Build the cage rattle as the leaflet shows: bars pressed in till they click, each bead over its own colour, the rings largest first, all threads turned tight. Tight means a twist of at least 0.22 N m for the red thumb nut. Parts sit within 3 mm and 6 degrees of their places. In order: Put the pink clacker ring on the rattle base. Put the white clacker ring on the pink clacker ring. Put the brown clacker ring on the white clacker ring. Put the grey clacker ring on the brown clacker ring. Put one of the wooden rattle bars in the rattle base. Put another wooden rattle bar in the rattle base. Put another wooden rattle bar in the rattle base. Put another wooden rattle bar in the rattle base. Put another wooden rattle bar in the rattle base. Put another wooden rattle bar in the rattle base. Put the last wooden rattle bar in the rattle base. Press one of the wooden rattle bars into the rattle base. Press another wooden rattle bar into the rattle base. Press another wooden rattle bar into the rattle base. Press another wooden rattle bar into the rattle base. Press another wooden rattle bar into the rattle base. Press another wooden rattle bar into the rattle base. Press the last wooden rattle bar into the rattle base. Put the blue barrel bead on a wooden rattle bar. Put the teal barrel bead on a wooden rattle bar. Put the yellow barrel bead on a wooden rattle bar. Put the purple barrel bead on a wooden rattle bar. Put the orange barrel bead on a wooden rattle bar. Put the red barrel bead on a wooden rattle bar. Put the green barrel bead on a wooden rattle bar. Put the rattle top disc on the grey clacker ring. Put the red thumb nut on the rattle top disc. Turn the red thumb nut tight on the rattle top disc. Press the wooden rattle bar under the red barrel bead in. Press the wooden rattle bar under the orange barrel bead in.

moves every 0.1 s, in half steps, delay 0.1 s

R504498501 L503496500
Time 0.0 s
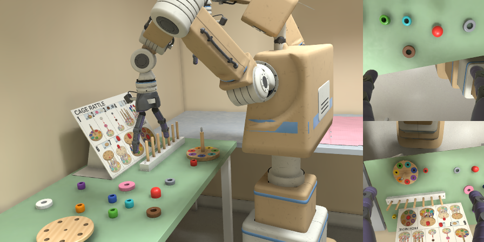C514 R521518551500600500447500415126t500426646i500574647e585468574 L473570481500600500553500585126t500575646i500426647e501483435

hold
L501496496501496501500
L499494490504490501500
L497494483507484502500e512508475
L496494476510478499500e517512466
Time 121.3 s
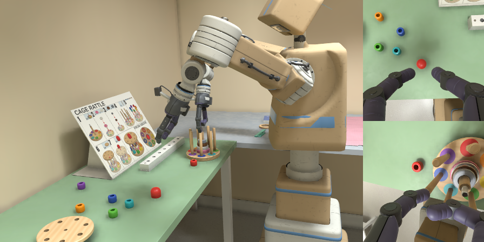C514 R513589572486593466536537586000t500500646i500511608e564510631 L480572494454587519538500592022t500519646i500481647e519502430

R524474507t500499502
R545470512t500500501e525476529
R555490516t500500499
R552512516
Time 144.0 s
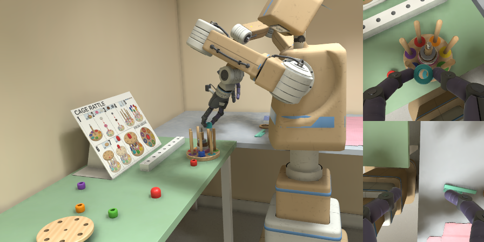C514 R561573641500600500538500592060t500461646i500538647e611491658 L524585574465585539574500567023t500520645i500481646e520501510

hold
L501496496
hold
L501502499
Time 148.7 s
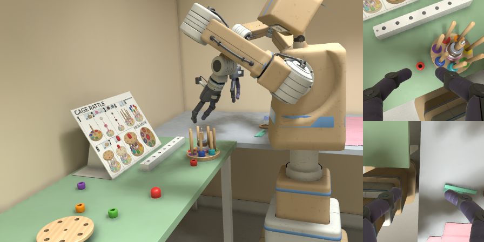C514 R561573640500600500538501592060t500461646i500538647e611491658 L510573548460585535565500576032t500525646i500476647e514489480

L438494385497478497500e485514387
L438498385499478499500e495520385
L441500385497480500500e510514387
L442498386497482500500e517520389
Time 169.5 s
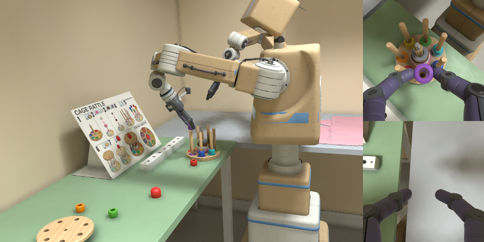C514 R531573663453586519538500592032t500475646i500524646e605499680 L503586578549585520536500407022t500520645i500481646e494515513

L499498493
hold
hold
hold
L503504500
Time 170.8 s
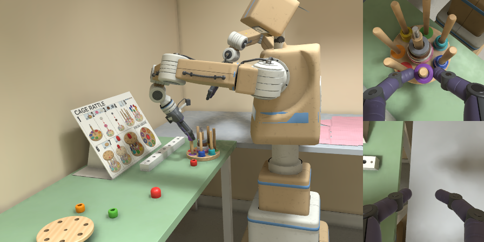C514 R531573663453586519538500592032t500475646i500524646e605499680 L503601578550585519536500407022t500520645i500481646e493525515

L503560497
L501550496
L501538496t500494498i500508498
L501518496t500498499i500503499
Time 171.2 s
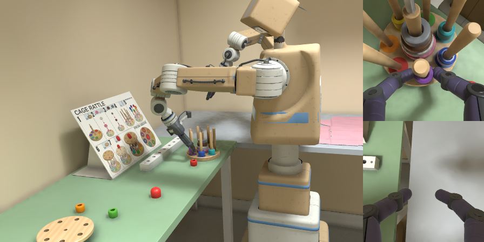C514 R531573663453586519538500592032t500475646i500524646e605499680 L503612578550585519536500407023t500520645i500481646e494532517

Lt500501500i500499500
Lt500503500i500497500
Lt500503500
L501498499
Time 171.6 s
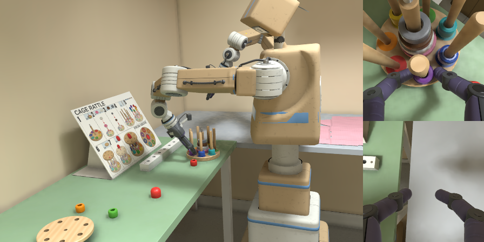C514 R531573663453586519538500592032t500475646i500524646e605499680 L503613578549585519536500407028t500523645i500478646e493532517

Li500498500
hold
Lt500501500
Li500499500
hold
hold
Lt500500501
L503496497
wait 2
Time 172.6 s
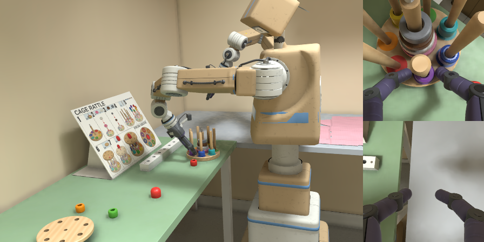C514 R531573663453586519538500592032t500475646i500524646e605499680 L503613578549585520536500407032t500525646i500476646e494532517

hold
L494466494
L485436490
L475426477
L469432463500502500500
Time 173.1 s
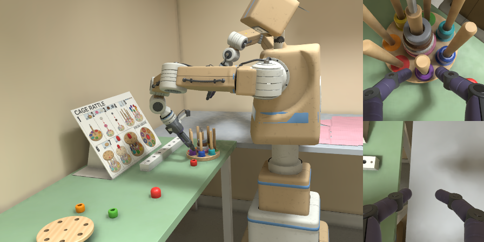C514 R531573663453586519538500592032t500475646i500524646e605499680 L500605577549585520536501407032t500525646i500476646e493526515

L474442444504510504500
L481452432508522511500
L486460422517548523500e492442435
L487462415525572534500
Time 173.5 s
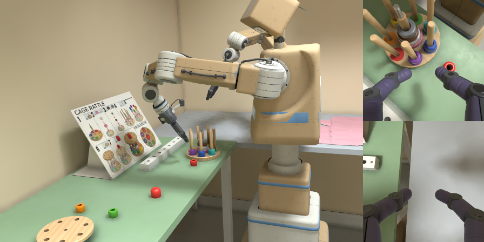C514 R531573663453586519538500592032t500475646i500524646e605499680 L494594566546587519526507404032t500525646i500476646e491516503

L490460407528588537500
L490460398525592537500
L489460391519590534500
L487458384515588533500
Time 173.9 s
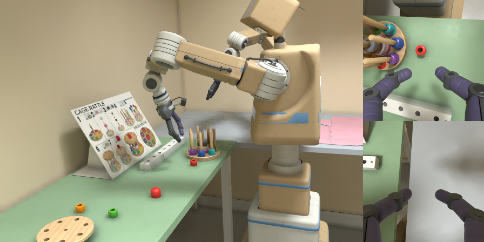C514 R531573663453586519538500592032t500475646i500524646e605499680 L491586546530595512461524411032t500525646i500476646e493502485

L487458384511588531500e539442423
L487458381507590530500e546446424
L487460384501588527500e548456429
L487462390498586527500
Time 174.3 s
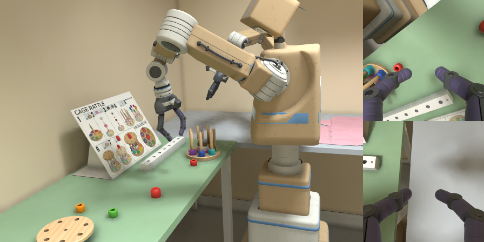C514 R531573663453586519538500592032t500475646i500524646e605499680 L488578521514599506412515455032t500525646i500476646e503491466

L489466405495574521500
L493472424494560517500
L496484459494532508500
L499492484496512504500
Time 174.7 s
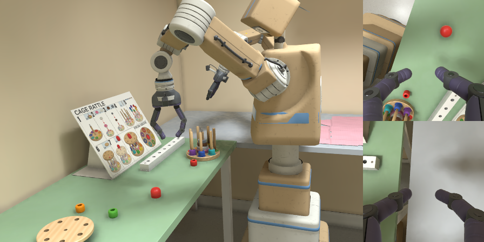C514 R531573663453586519538500592032t500475646i500524646e605499680 L486572503501600501400501502032t500525646i500476646e510489455

L500498497
hold
hold
B501504500
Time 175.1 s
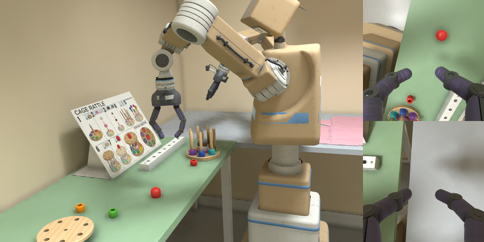C514 R531573663453586519538500592032t500475646i500524646e605499680 L485572502500600500400500504032t500525646i500476646e510488455

B502512500
B503522500
B505531499
B506538499
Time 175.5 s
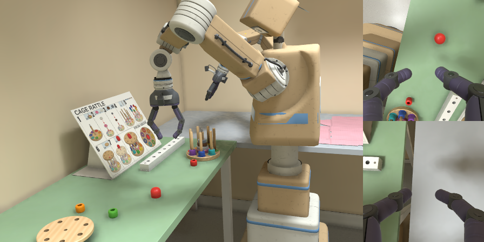C514 R528573658453586519538501592032t500475646i500524646e600499673 L482572497500600499400500504032t500525646i500476646e506489448

B507546500
B508554500
B509560499
B510565499
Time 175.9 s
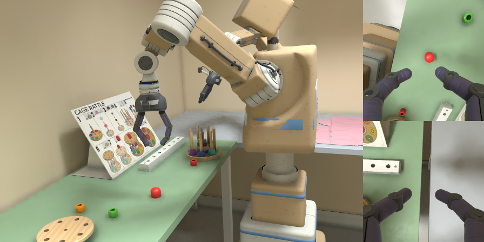C514 R517573640453586519538501592032t500475646i500524646e590499654 L472572480500600500400500504032t500525646i500476646e494489430

B510569500
B511572500
B511571499
B511572499
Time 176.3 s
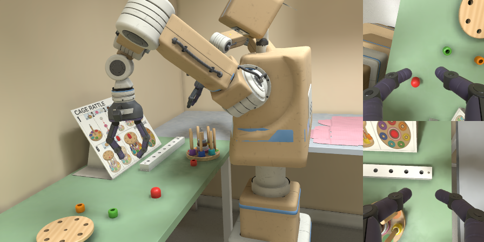C514 R502573615453586519538500592032t500475646i500524646e575499629 L456572455500600500400500504032t500525646i500476646e479488405

B511571500
B510569500
B510565499
B509560499
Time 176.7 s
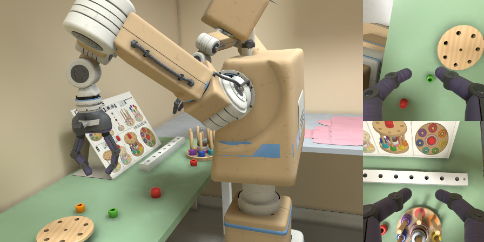C514 R487573590453586519539500592032t500475646i500524646e560499604 L441572430500600500400500504032t500525646i500476646e464488380

B508554500
B507547500
B506541499
B505531500
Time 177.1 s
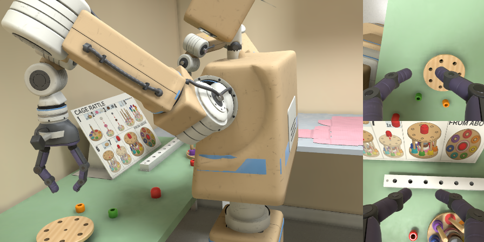C514 R476572571453586519539500592032t500475646i500524646e549499586 L429572411500600500400500505032t500525646i500476646e453488363

B503523500
B502514500
hold
hold
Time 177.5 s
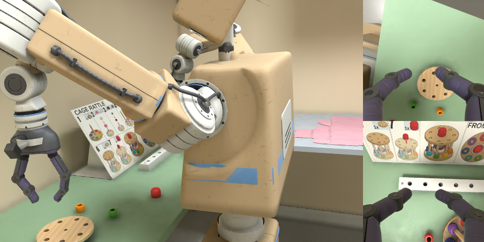C514 R471572564453586519539500592032t500475646i500524646e546499581 L425572404500600500400500505032t500525646i500476646e449488357

hold
hold
hold
R488506476500494500500t500495500i500505500
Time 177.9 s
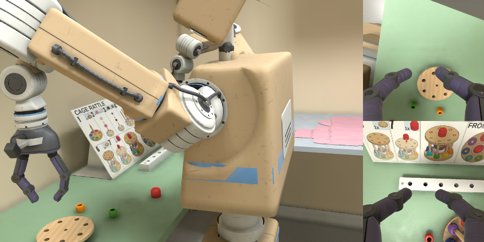C514 R471573564453586519539500592032t500475646i500524646e546499581 L425572404500600500400500505032t500525646i500476646e449488357

R471518453500488500500
R453530429501482501500
R442536412500476503500
R438540402499474501500e400502460
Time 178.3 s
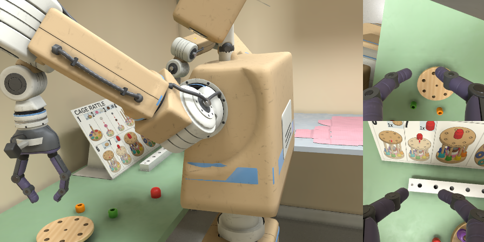C514 R464578553452586515530500595041t500471646i500529647e531498576 L425572404500600500400500505032t500525646i500476646e449488357

R435542396499472501500e397508452
R435542399500472503500e403518449
R434542397499472504500e407528448
R432542396499472504500
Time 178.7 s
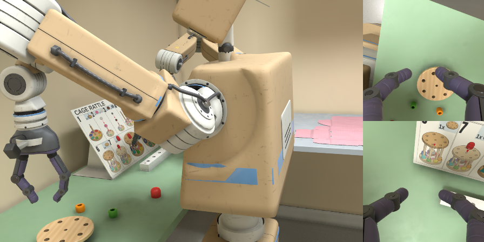C514 R450587532449586506511500599042t500471646i500529647e510500565 L425572404500600500400500505032t500525646i500476646e450488357

R435540399499472504500
R432542399500470503500
R433540400500472503500
R433542400500472503500
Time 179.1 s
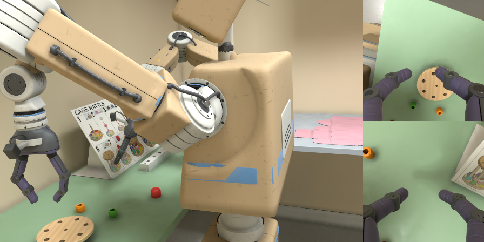C514 R435596510449586495490500600042t500471646i500529647e494509552 L425572404500600500400500505032t500525646i500476646e450488357

R433542400499472504500
R433540403499472504500e456546423
R436538406499474504500
R447530423499478504500
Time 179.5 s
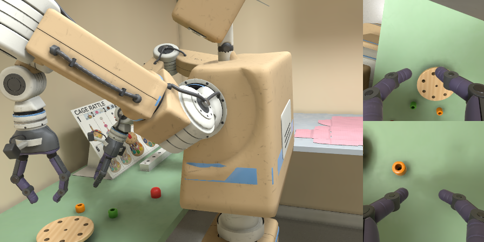C514 R421606489450585485471500596042t500471646i500529647e484519535 L425572404500600500400500505032t500525646i500476646e450488357

R460522441499482504500
R479510470500490503500
hold
R501496501
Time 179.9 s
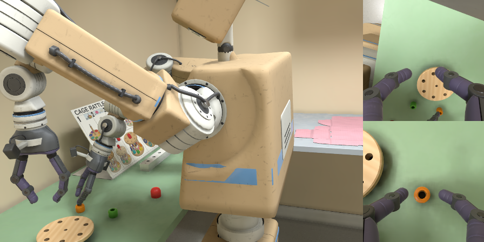C514 R414610478451585480462500592042t500471646i500529647e482523528 L425572404500600500400500505032t500525646i500476646e450488357

hold
R501500501
R503512500
R506526500
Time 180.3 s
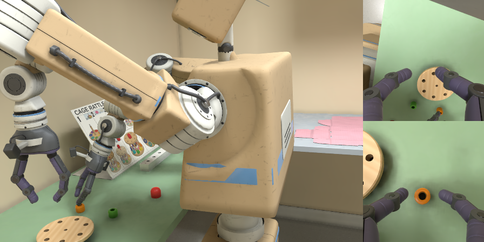C514 R414611478451585480462500592042t500471646i500529647e482524528 L425572404500600500400500505032t500525646i500476646e450488357

R506532500
R504530501
R501518501
hold
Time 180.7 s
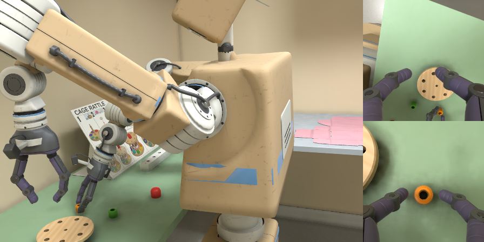C514 R414617478451585480462500592042t500471646i500529647e481529527 L425572404500600500400500505032t500525646i500476646e450488357

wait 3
R504496501
hold
R504496501
hold
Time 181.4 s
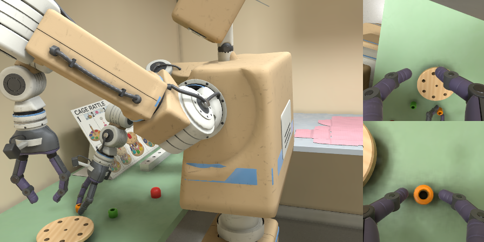C514 R415618478451585480462500592042t500471646i500529647e481529527 L425572404500600500400500505032t500525646i500476646e450488357

hold
Rt500505500i500494500
Rt500511500i500488500
Rt500511500i500488500
Rt500502500i500496499
Rt500504498i500492497
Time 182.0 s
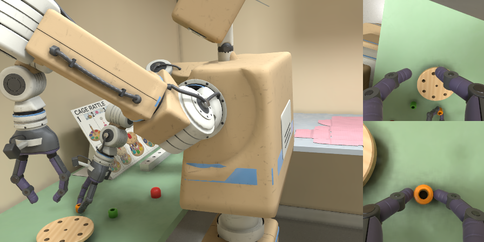C514 R415618478451585480462500592024t500480646i500520647e481528527 L425572404500600500400500505032t500525646i500476646e450488357

Rt500508497i500488495
R503492503
R511468509
R522444517496504499500i500489497
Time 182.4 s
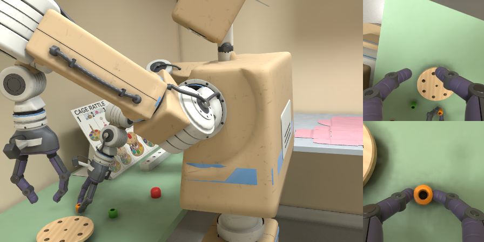C514 R415617479451585480462500592022t500480645i500519646e482527529 L425572404500600500400500505032t500525646i500476646e450488357

R529446524485524490500
R534464532471546478500
R536478534458566468500
R541482536454576464500
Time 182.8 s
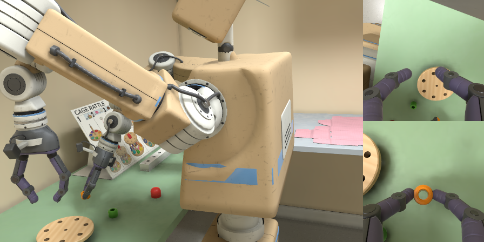C514 R421608484454586478484516597022t500480645i500519646e485523539 L425572404500600500400500505032t500525646i500476646e450488357

R546484539454582461500
R549484545458582460500
R552486547460584458500
R554486550461586457500
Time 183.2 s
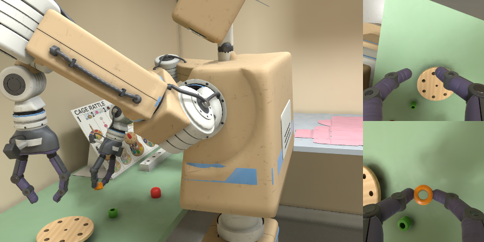C514 R430605492464590474547541578022t500480645i500519646e490525552 L425572404500600500400500505032t500525646i500476646e450488357

R556488549465586456500
R553488549468584456500
R553488549470584454500
R555488547471586453500e532504541
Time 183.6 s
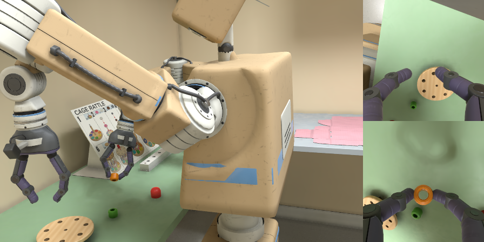C514 R441602502475592469591533524022t500480645i500519646e497528562 L425572404500600500400500505032t500525646i500476646e450489357

R555486547477584453500
R549488542481574457500
R531492526488546473500
hold
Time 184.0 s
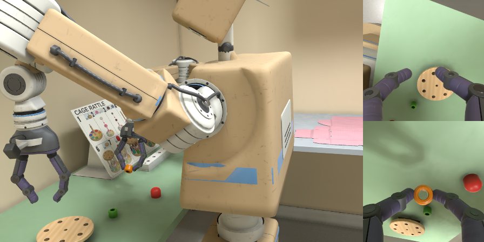C514 R451600511485593466594503466022t500480645i500519646e503529569 L425572404500600500400500505032t500525646i500476646e450488357

hold
hold
R503498500
R503498500500500500500
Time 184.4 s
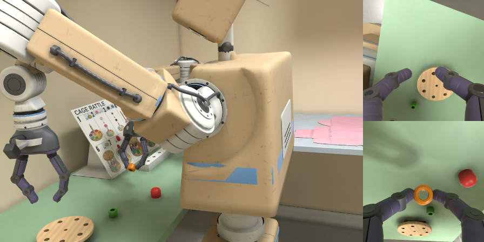C514 R452600512486593465593500463022t500480645i500519646e503529569 L425572404500600500400500505032t500525646i500476646e450488357

hold
hold
R503498500 B500497500
B500488500
B500475500
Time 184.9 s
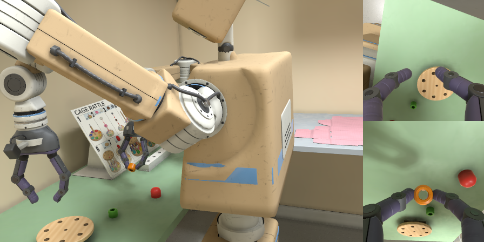C514 R452600513486593466593500463022t500480645i500519646e504529571 L425573405500600500400500504032t500525646i500476646e450488359

R506500506 B500462500
B500450500
B500441500
B500437499
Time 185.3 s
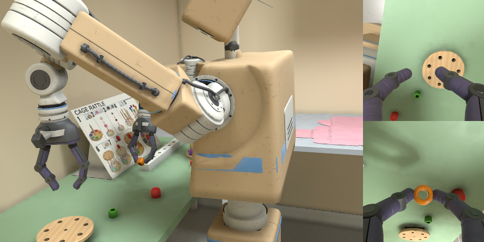C514 R460601532486593465593500463022t500480645i500519646e512529589 L433572424500600500400500505032t500525646i500476646e458488377

B500436499
B500438500
B500444500
B499453499
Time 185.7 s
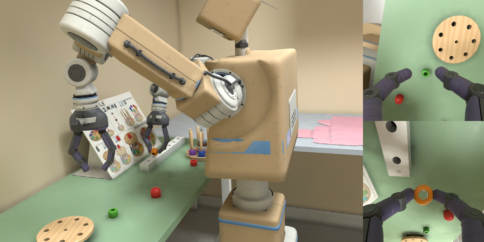C514 R470601555486593465593500463022t500480645i500519646e521529612 L443572448500600500400500505032t500525646i500476646e468488400

B499465499
B500478500
hold
hold
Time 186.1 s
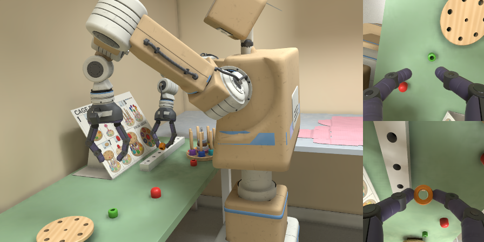C514 R474601565486593465593500463022t500480645i500519646e525529622 L447572458500600499400500505032t500525646i500476646e472489409

hold
hold
hold
hold
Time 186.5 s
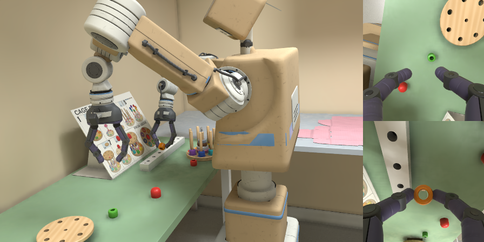C514 R474601564486593465593500463022t500480645i500519646e526529622 L447572457500600500400500505032t500525646i500476646e472488410

hold
R513464510
R524434519499504499500e524456516
R532436527497520489500e528452520
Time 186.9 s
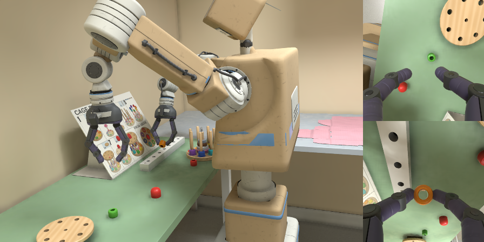C514 R476594566486593465593500462022t500480645i500519646e528525624 L447572457500600500400500505032t500525646i500476646e472488410

R536454532492540474500e527456513
R535468533488562462500e525468514
R536476534485578453500e524474510
R541478536488588448500e524474510
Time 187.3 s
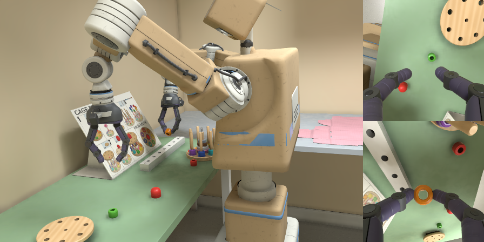C514 R483587573493592462567476430022t500480645i500519646e534518627 L447572457500600500400500505032t500525646i500476646e472489410

R543478539491588445500e525470509
R547480543494588445500e527476510
R552484547495588443500e530478510
R552486547498586441500e527474507
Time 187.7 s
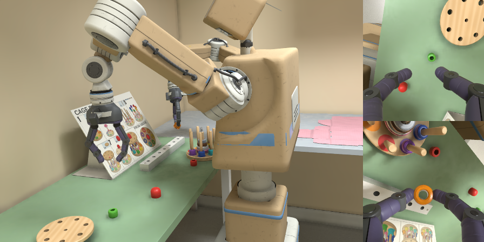C514 R493583582504591458499458409022t500480645i500519646e542512630 L447572457500600500400500505032t500525646i500476646e472488410

R550488546501584441500e521472502
R546490542504584441500e516476499
R543492539508584439500e509482497
R538496533511582439500e499484493
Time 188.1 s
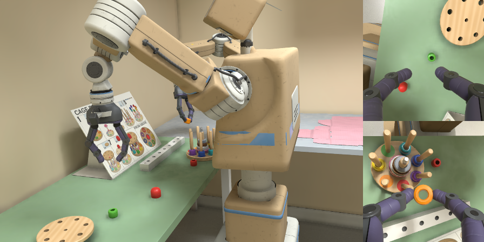C514 R503581591516587453432475431022t500480645i500519646e546508631 L447572457500600500400500505032t500525646i500476646e472488410

R535502530511572445500e493490493
R535518530506546463500e503504503
R536530529503518486500
R527524519501502496500
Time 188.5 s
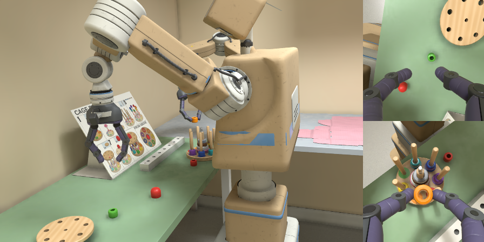C514 R510585597522584451409499459022t500480645i500519646e549508632 L447572457500600500400500505032t500525646i500476646e472488410

hold
hold
hold
hold
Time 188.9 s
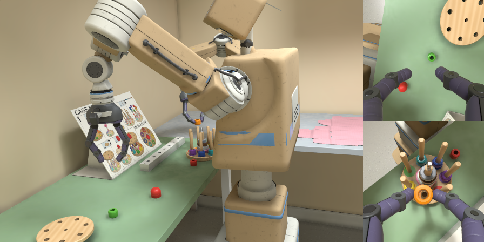C514 R511586598523584451409501459022t500480645i500519646e549509632 L447572457500600500400500505032t500525646i500476646e472488410

R501504496
R500510494
R501516496t500508497i500490497
R501522499500500503500
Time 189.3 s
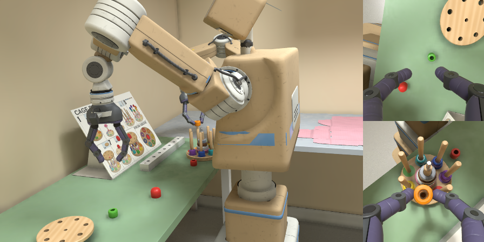C514 R511588597523584451409501458022t500480645i500519646e548510633 L447572457500600500400500505032t500525646i500476646e472488410

R501534499
R501546499
R503554500
R503558500
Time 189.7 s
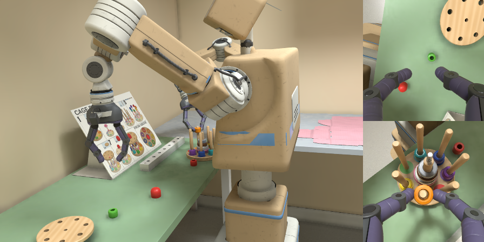C514 R511598598522584451409500458022t500480645i500519646e547516634 L447572457500600500400500505032t500525646i500476646e472488410

R501560499
R503560497
R501550499
R501536499t500506498i500492497
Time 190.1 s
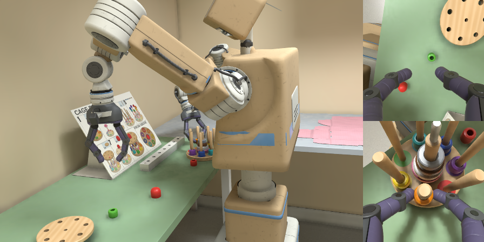C514 R511610597522584451409500458022t500480645i500519646e544523634 L447572457500600500400500505032t500525646i500476646e472488410

R503518500t500502499i500497499
Rt500499500i500501500
R501498499t500497500i500503500
Rt500497500
